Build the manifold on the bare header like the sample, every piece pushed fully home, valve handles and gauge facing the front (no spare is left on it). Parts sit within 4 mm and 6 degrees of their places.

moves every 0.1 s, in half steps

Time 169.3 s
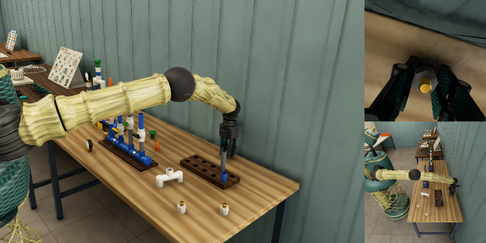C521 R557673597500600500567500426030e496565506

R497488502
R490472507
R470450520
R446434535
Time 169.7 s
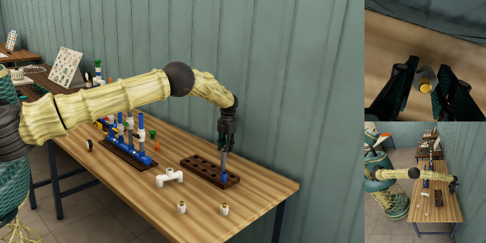C521 R552665600500600500567500425030e495560506

R419434549e479444512
R402438556500498500500e476446519
R395446556e472446522
R392450555e468448524
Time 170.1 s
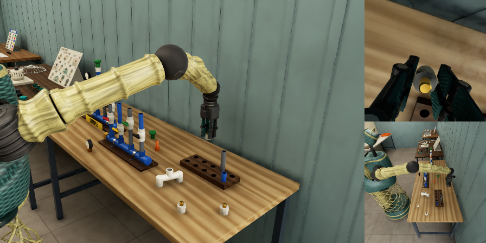C521 R531653612501600500567499426030e490547509

R390452552e467450526
R385452548e464450525
R384452544e463452523
R384452539e461452525
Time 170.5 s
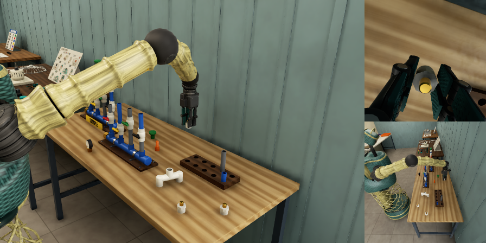C521 R506642622501600500567499426030e482536514

R383452535e460452523
R382452530498498501500e458452520
R380452527e456452518
R379452523e455452516
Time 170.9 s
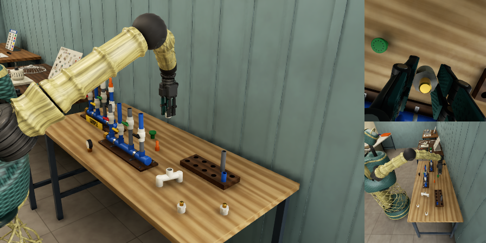C521 R480632629501600500568499427030e472525519

R380452517501500502500
R378452514
R378452509e452454511
R378454507498498501500e452458509
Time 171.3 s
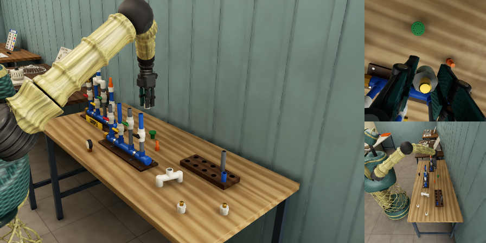C521 R453622631501600500568499427030e461513522

R379454501e451456507
R377454498e449456504
R381460493
R386468489
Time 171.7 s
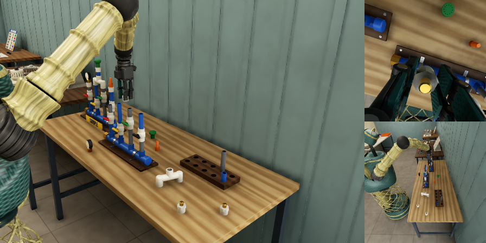C521 R427613630501600500569499427030e449503523

R404478488501498502500
R424490489
R454506493e487496506
R478512496
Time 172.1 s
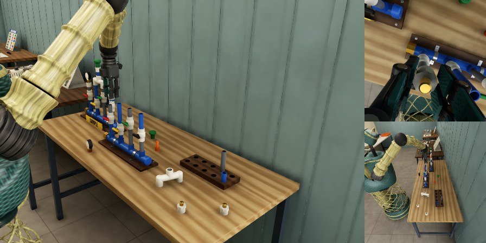C521 R412612628501600500569500428030e441498524

R492510498
hold
hold
hold
hold
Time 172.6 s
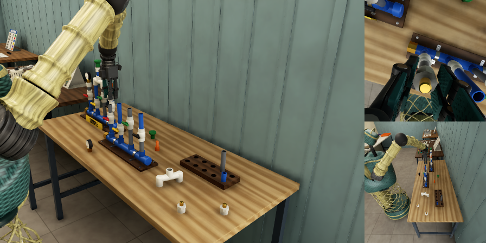C521 R412612628500600500569500428030e441499525

hold
R499504498
R494516495
R492522491
R494518495
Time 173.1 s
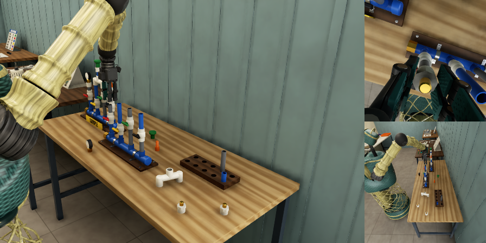C521 R411615627500600500569500428030e441499525

R496516498
R499520498
R500520500
R500520500
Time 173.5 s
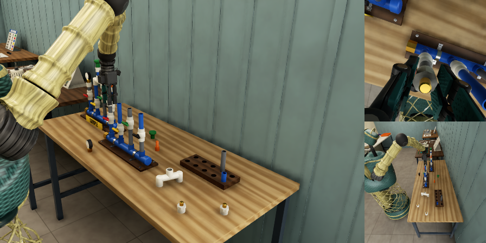C521 R411619627500600500569500428030e440500527

R500520500
R500518500
R500518500
R499520498
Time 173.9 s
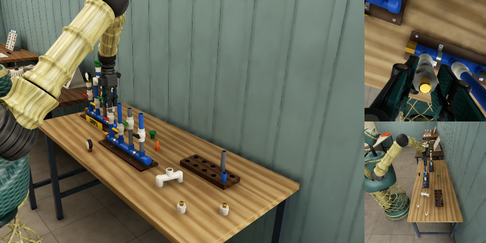C521 R411622627500600500569500428030e440501528

hold
R500514500
R500510500
R500504500
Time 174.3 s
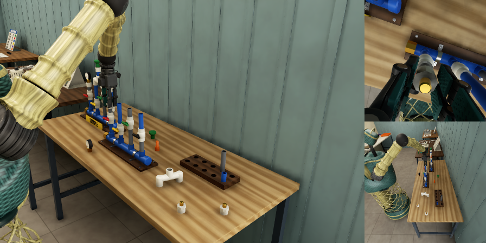C521 R411622627500600500569500428030e440501528

R499502498
hold
hold
hold
R500502500500500500530
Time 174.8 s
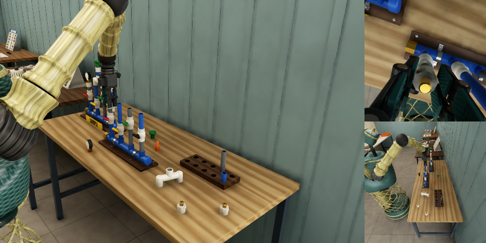C521 R411622627500600500569500428030e440501528

hold
hold
hold
hold
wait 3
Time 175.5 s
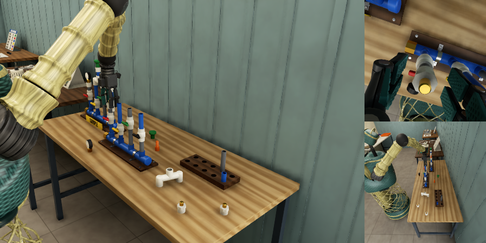C521 R411622626500600500569500428060e440501528

R500484500
R499466498
R498444497
R502434489e502476467
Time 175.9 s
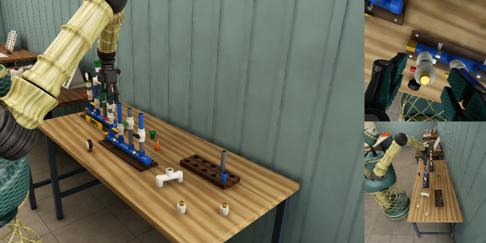C521 R410616626500600500569500428060e439498525

R510448462e515472451
R520474428e523468435
R529498402e530468421
R535516386e536472414
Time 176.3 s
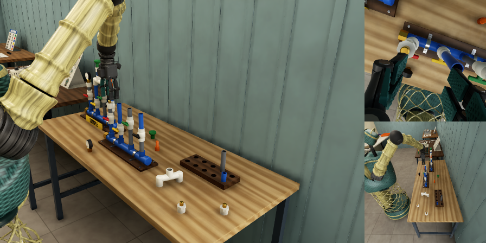C521 R415609612501600501569500428060e444491511

R539528381498502501500e537478416
R543534383e536484419
R547538385e536490419
R551538387e536494419
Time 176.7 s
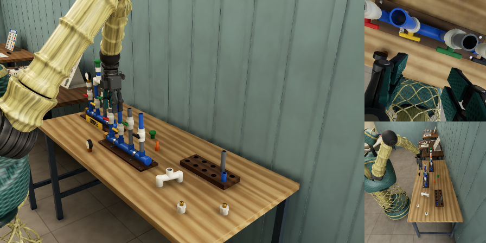C521 R424616586500600501569501427060e452487492

R552536389e536498419
R555536389e534502418
R559538391e532506417
R562538394e534510416
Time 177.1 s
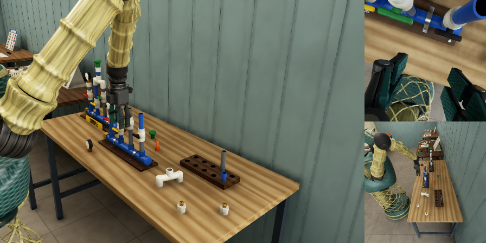C521 R436624562500600501569501427060e460487473

R566538396497502499500e533514414
R569536399e532516412
R573536401e531520411
R577538403e528524410
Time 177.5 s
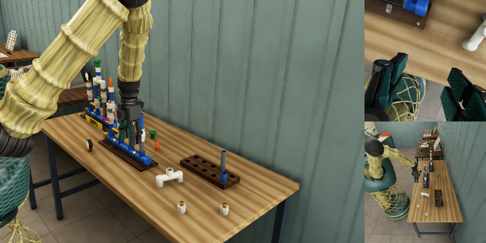C521 R451632539499600500568501427060e468492453

R580538405e525528410
R582536407e522532409
R586536409499502498500e519534411
R589536414e514536415
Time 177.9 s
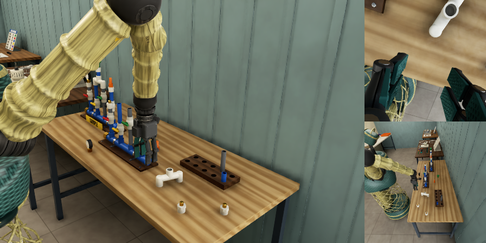C521 R469641519499600501568501426060e474500431

R593536416e510538420
R594538418e509538428
R593540423e509536440
R586542431e505518472
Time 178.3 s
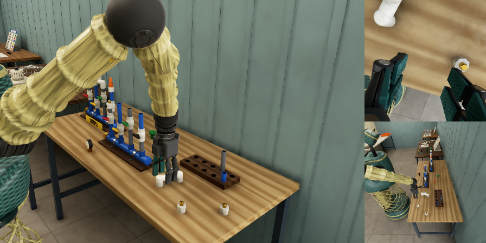C521 R489649501499600501568502426060e476509413

R573540444498502497500e496488519
R556536459e495472549
R535528476e502484542
R518520490e507498524
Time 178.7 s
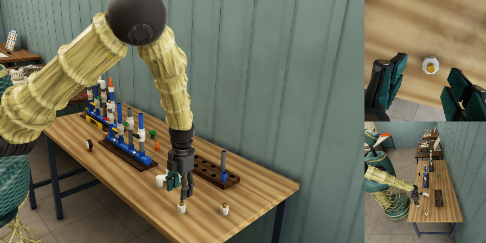C521 R501657492499600500567501426060e477508418

R508512494e505502514
Re502500506
hold
hold
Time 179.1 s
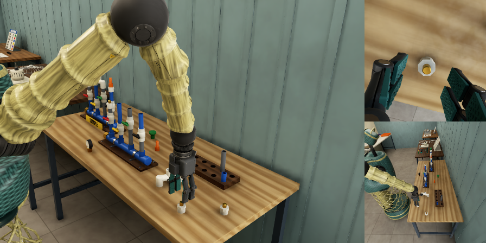C521 R502659491500600500567500426060e477508419

R502514499500500500487
R504532499
R503548501e525524526
R500554500e528528529
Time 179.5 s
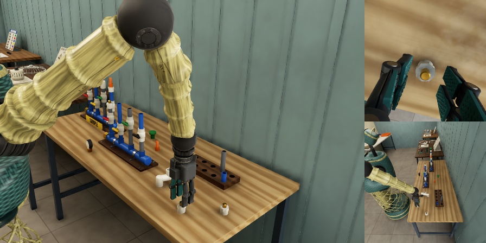C521 R502665491500600500567500426047e481511422

R498544501e523522526
R498526501e514512517
Re506504508
hold
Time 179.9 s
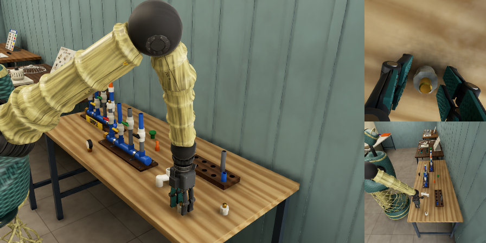C521 R502672491500600500567500426047e484514427

R500500500
R500500500
R500500500500500500460
R498498501500500500460
